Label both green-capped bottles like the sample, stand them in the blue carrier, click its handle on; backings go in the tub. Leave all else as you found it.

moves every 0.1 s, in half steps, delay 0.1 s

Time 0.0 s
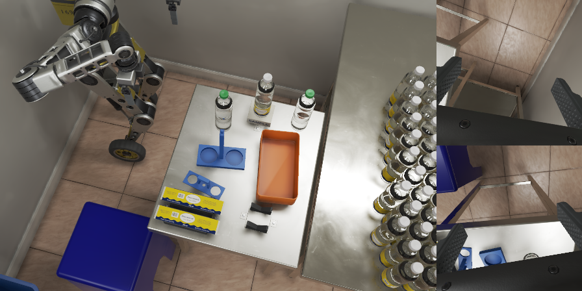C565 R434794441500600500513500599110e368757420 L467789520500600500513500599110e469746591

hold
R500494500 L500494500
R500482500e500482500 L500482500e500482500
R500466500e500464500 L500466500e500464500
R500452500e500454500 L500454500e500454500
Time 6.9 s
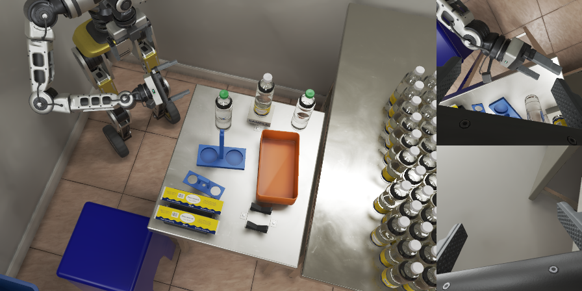C565 R467815462594487532530579446110e344819447 L431771460500600500583500556110e486727505

B508499421
B508499423
B507499426
B507500431
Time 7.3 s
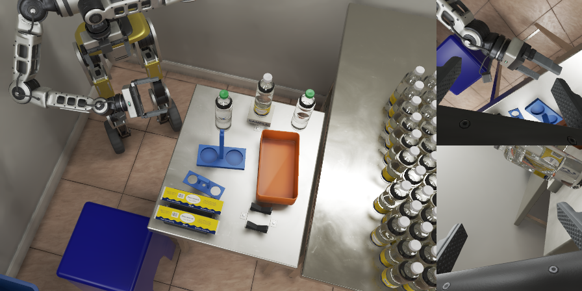C565 R452815446598487512518579441110e330819456 L416771451500600500593500537110e480727487

B507500436
B506500441
B505500446
B505500452
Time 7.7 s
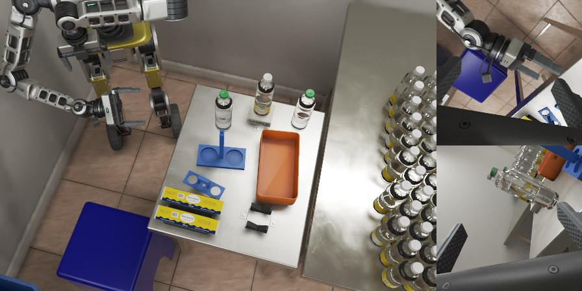C565 R433815434599487492505578438110e314819470 L399771446500600500599500517110e468727465

R502500502 B504500459
L502500500 B503499466
B503500473
B502500480
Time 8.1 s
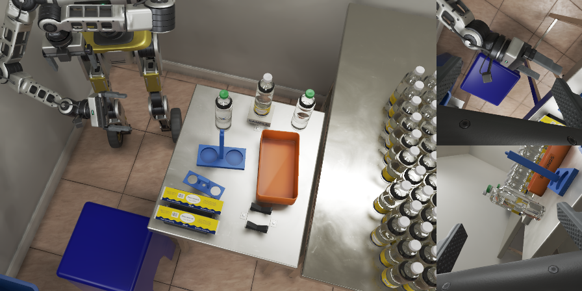C565 R423815429597487481498578438110e308819478 L390771445500600500600500506110e460727457

B501500488
R502500500 L502500500 B502500495
B509500499
B521500500
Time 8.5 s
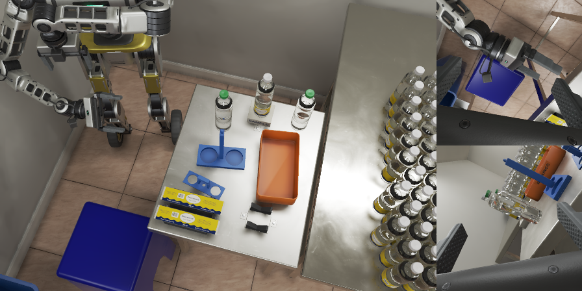C565 R421815428597487479497578438110e307819480 L388771445500600500600500504110e459727455

B536500501
B548500501
B556500500
B559500500
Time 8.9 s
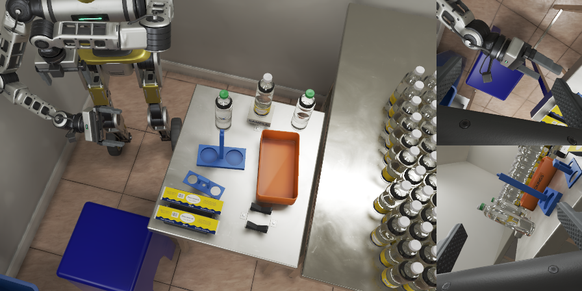C565 R422815411597487479497578438110e308819466 L389771428500600500600500504110e459727441

B557500500
B549500500
B538500500
B525500501
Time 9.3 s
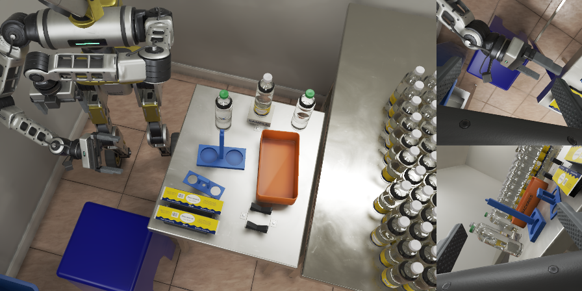C565 R423816386597487479497579438110e309819437 L390771402500600500600500504110e461727413

B511500501
B504500508
B505500521
R502500500 L502500500 B512500537
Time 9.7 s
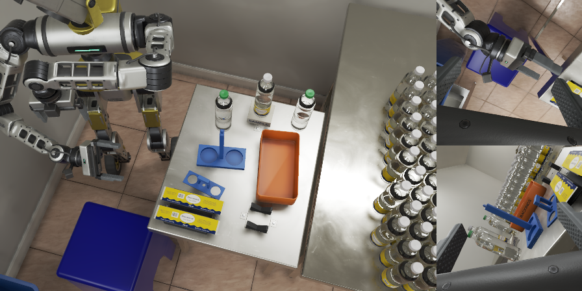C565 R426815384597487482499578438110e311819431 L392771399500600500600500507110e463727411

R504502497 B518501551
B523501561
L504500499 B525502568
B526502571
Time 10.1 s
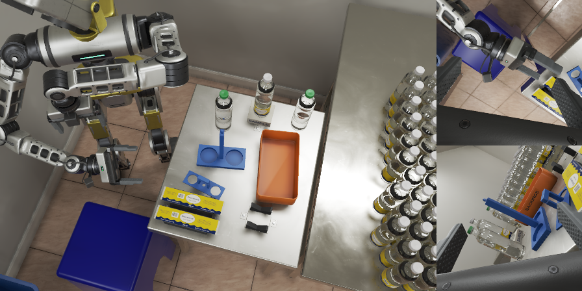C565 R445815381599487499510578439110e323819408 L409771390500600500597500524110e476727414

R502500500 B526502571
B524501566
B520501558
R498500500 B516501547
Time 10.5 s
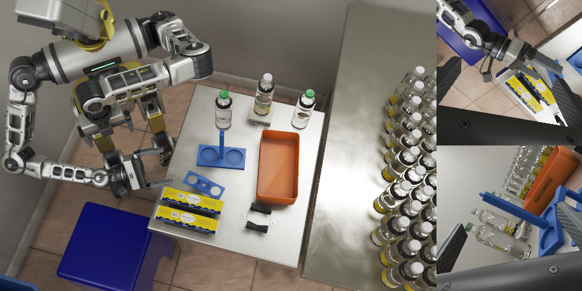C565 R464815381598487517520579442110e337819388 L428771384500600500591500541110e488728419

B512500533
L498500500 B506500518
R496500499
L494498503
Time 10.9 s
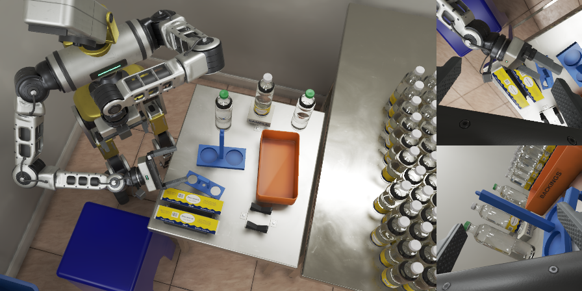C565 R473816383596487525525579444110e348819377 L437771383500600500587500549110e495728424

hold
L500500498
hold
hold
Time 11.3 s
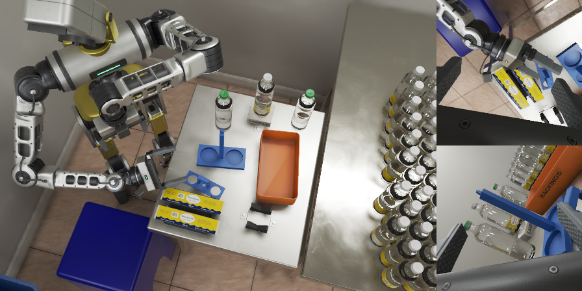C565 R473815383596487525525578443110e348819377 L436771383500600500587500549110e494727424

hold
R482504487509508505460 L513494504498490512460
R459510472522516509460 L530486510496480529460
R437516457532524513460 L547478517495470547467
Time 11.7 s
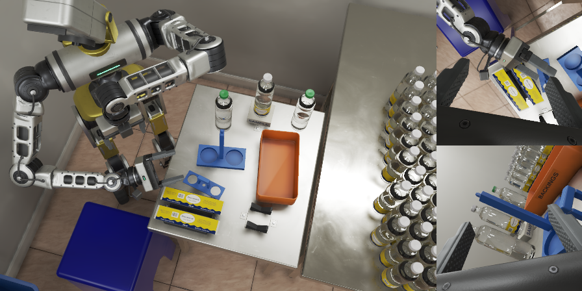C565 R468816380598489518519583448070e343819378 L439769384490599498583509555070e501729427

R421518447541532518460 L557472518493462558500
R417524444543534520500 L556470510494458564500
R423532443541532518500 L551474500494456564500
R441544442537528515500 L547478491494456564500e571566592
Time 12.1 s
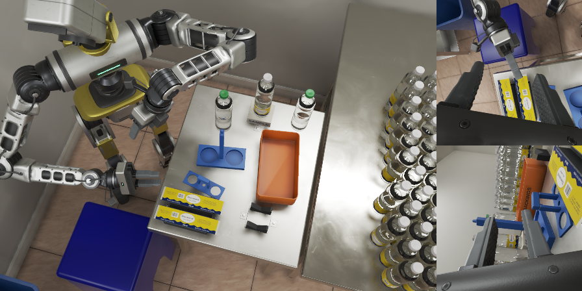C565 R451822368600501493497597474030e326814384 L450764386450585484550544574060e523742445

R457554444530524512500 L544478481494456564500e554562587
R468560446526520510500 L536480470494456564500e540564575
R470560448526520510500 L530486459492458564500e528562565
R475550457522516509500 L525490450492458564500
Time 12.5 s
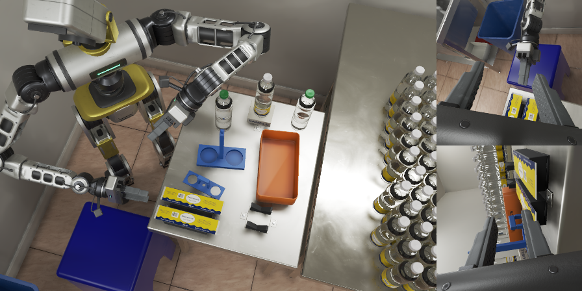C565 R443834356597512478487599497030e322813388 L459759380426552459498561580060e532756462

R481536470515512508500 L522492442492456564500
R491520483 L516496433492456564500
R497506496502502502500 L513500427493458562500
L511502438494466552500
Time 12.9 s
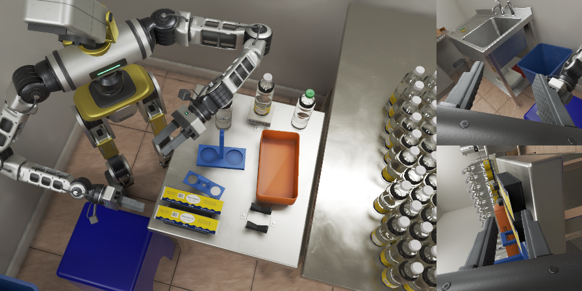C565 R441839352595517474483598504030e321813388 L463759366428514432447551567060e534767466

R500500500 L507502454496474537500
L504500475497486519500
hold
hold
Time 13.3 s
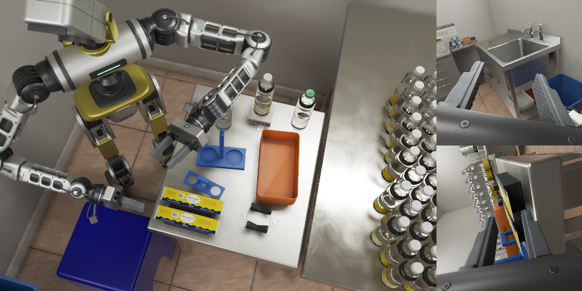C565 R441839352595518474483598505030e321813388 L464759360435500424431542559060e533771464

L500500500500500500500
R502500500500500500482
R510502498
R519504495
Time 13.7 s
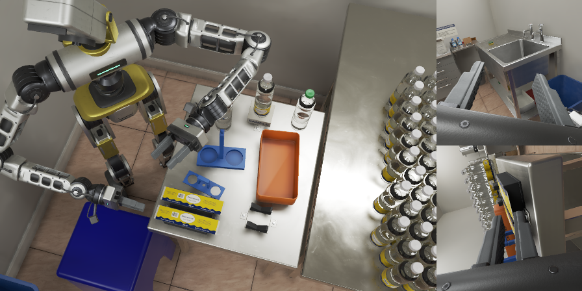C565 R442839352595518474483598505012e322813387 L464759360435500424431542559060e533771464

R531508491
R537510492
R533508493
R525506494
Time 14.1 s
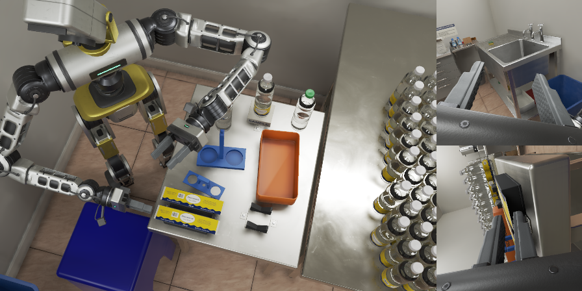C565 R448841351595517474483598505012e327816385 L464759360435500424431542559060e533771464

R517504495
R512502496
hold
hold
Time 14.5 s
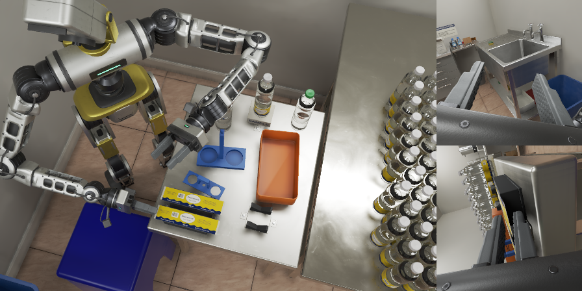C565 R451841350595518474483598504012e331817384 L464759360435500424431542559060e533771464

R500500500500500500488
hold
hold
hold
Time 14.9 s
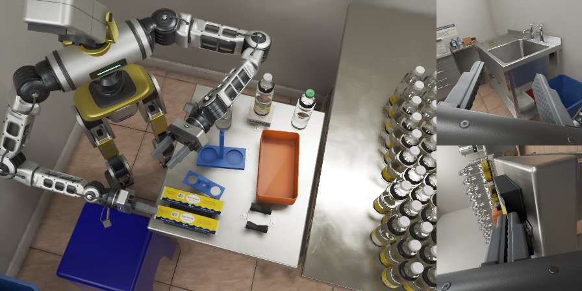C565 R452841350595518474483598504001e331817383 L464759360435500424431542559060e533771464

hold
hold
hold
hold
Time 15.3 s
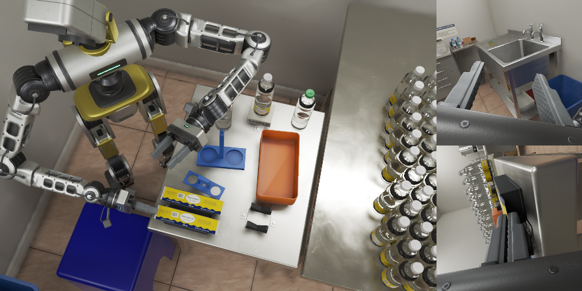C565 R452841350595518474483598504001e331817383 L464759360435500424431542559060e533771464

R498490500500500502500
R496478501501500506500
R494464501503500510500
R494448501504502514500
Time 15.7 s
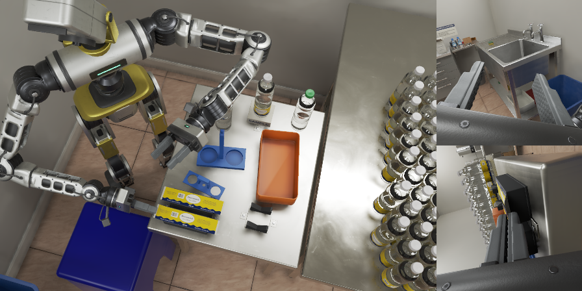C565 R451837350594522475479598506001e330812379 L464759360435500424431542559060e533771464

R496430501507504519500
R493418497508508523500
R493410497508510525500e508416444
R498410498510512527500e523428452
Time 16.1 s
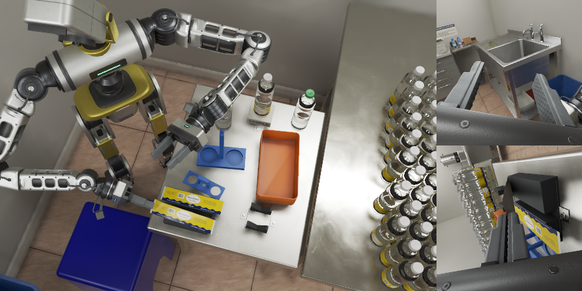C565 R450823349589535472467594511001e329798368 L463759360435500424431542559060e533771464

R500408500510512527500e530432455
R500408500508510523500e534434460
R500412500507510517500 L495500497
R498416498506514513500 L493500493
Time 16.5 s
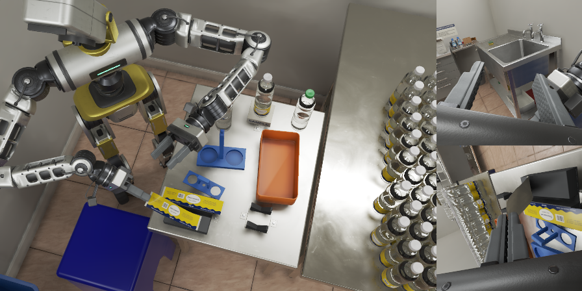C565 R450800349578553467451585521001e336781357 L463759360435500424431542559060e533771464

R497416496505516509500 L488500488
R499416496505516505500 L485502484
R499418496503516506500 L485502482
R498420498503516506500 L487502484
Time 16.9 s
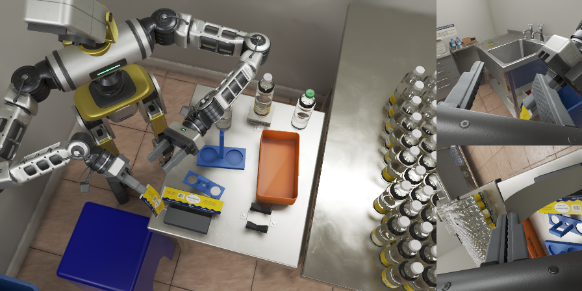C565 R450782349570559460449581529001e344771353 L460759356435500424431542559060e532769460

R498418498503516506500 L490502487
R497418496503516504500 L492500489
R499418496503514504500
R498422498505514505500
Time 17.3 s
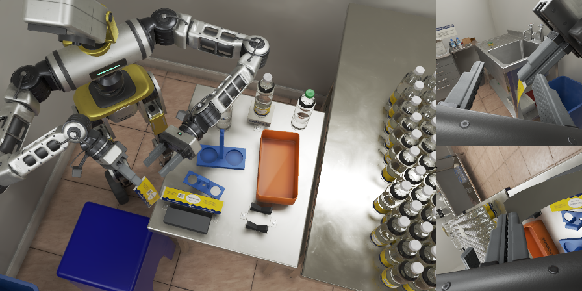C565 R449767348564561454450579536001e350763351 L459759354435500424431542559060e531768458

R498436500503512504500
R500454500501510504500
R500476498 L498500500
hold
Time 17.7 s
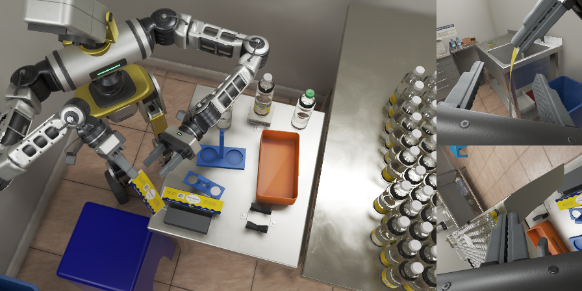C565 R449754348558564450451576542001e358753351 L459759354435500424431542559060e531768457

hold
hold
hold
hold
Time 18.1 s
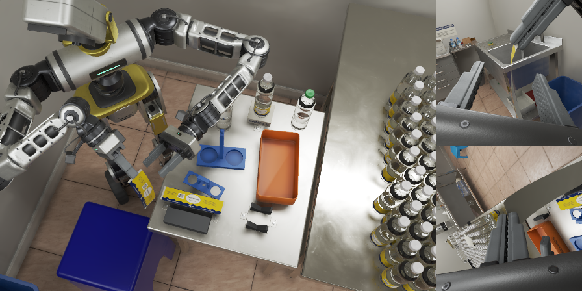C565 R449754348558564450451577541001e358753351 L459759354435500424431542559060e531768457

hold
hold
hold
hold
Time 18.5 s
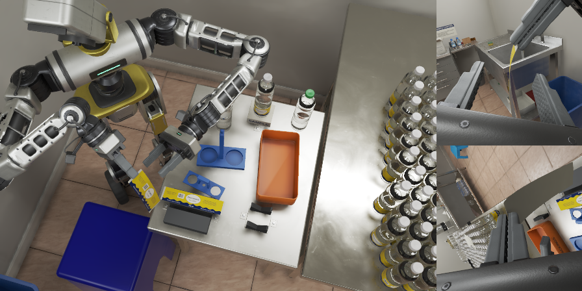C565 R449754348558564450451577541001e358753351 L459759354435500424431542559060e531768457

hold
hold
hold
hold
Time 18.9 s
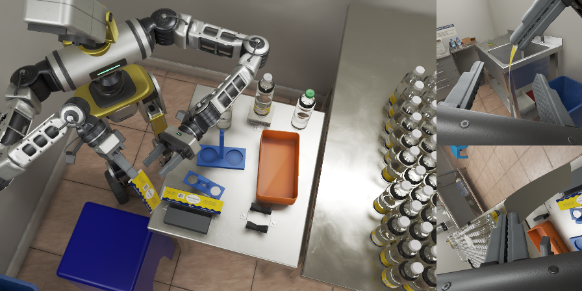C565 R449754348558564450451577541001e358753351 L459759354435500424431542559060e531768457

hold
hold
hold
hold
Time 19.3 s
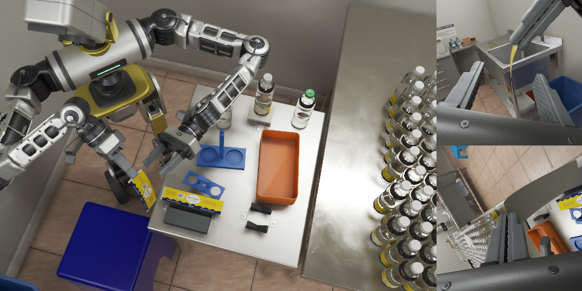C565 R449754348558564450451577541001e358753351 L459759354435500424431542559060e531768457

hold
hold
hold
L493500491
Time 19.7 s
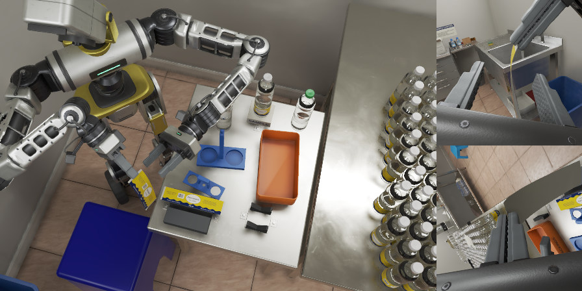C565 R449754348558564450451577541001e358753351 L459759354435500424431542559060e531768457

R500500500502500500500 L485500480
L473500470
L468502462
L465500459
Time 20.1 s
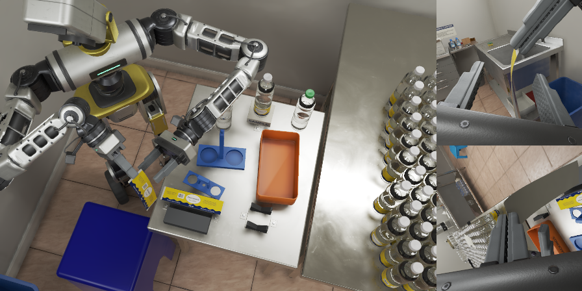C565 R449754348558565450451576542001e358753351 L453760348435500424431542559060e529765450

L468500460
L473500468
L480500477
L490500489
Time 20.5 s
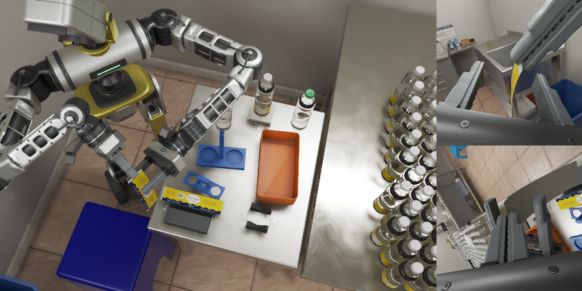C565 R449754348558565450451576542001e358753351 L447760341435500424431542559060e525763442

L497500496
hold
L500500500500500500460
L500500500500500500460
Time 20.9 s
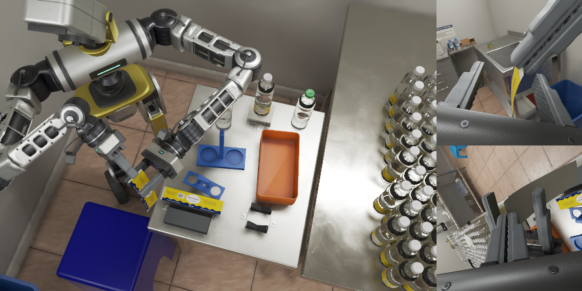C565 R449754348558565450451576542001e358753351 L447760341435500424431542559058e525762441

L500500500500500500460
L500500500500498500473
hold
hold
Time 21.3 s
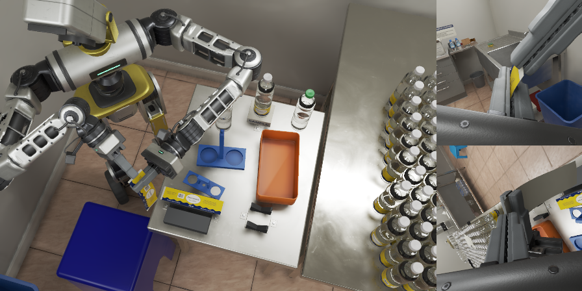C565 R449754348558565450451576542001e358753351 L447760341435500424431542559002e525761441

hold
hold
hold
hold
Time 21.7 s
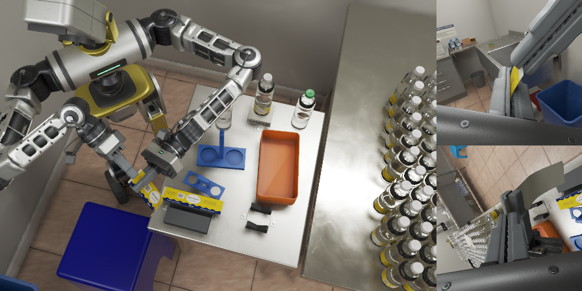C565 R449754348558565450451576542001e358753351 L447760341435500424431542559002e525761441

L502498500493500491500
R500500500500500500515 L504498497483500480500
L504496497473500468500
L506496497468500460500
